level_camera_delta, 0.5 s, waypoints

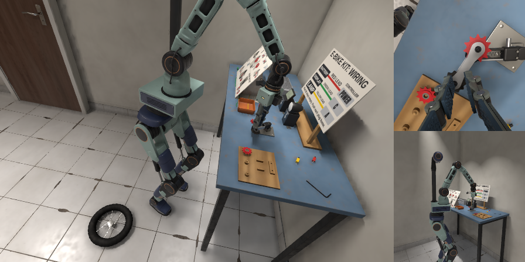R 349 548 711, 0 100 0, 79 0 62, 20. Base. Camera 662, 7 66 75, 99 -11 0

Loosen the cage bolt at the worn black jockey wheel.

R497501485500634499500 B500500500
